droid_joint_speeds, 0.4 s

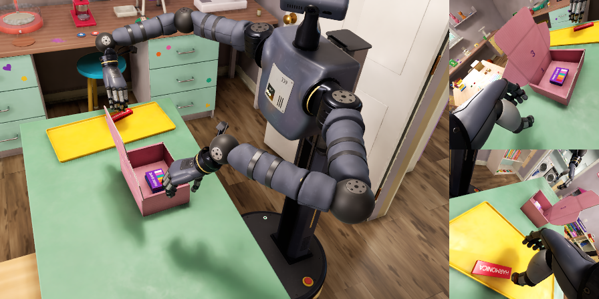R joints 81 63 -91 66 127 -79 -105, 539 -413 950, 14 1 -99, -14 99 -1, 68, tips 15 6 124, 21 89 126, 4 89 125, -13 89 121, -27 90 109. L joints 90 61 -92 120 77 -52 34, 489 158 1024, -7 -12 -99, -85 53 0, 37, tips 15 -21 124, 21 -73 125, 4 -73 125, -13 -73 122, -28 -75 109. Torso joints 723. Base. Camera 780 917 1853, -36 -67 -64, -91 42 7

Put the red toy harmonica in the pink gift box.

[-0.03, -0.29, 0.04, -0.64, -0.04, -0.57, -0.73, 0.29, 0.000, 0.000, 0.000, 0.000, 0.000, 0.000, 0.000, 0.000, 0.000, 0.000, 0.000, 0.000, 0.000, 0.000, 0.000, 0.00, 0.00, 0.00, 0.00, 0.00, 0.00, 0.00, 0.62, 0.000, 0.000, 0.000, 0.000, 0.000, 0.000, 0.000, 0.000, 0.000, 0.000, 0.000, 0.000, 0.000, 0.000, 0.000, 0.000, 0.000, 0.000, 0.000]
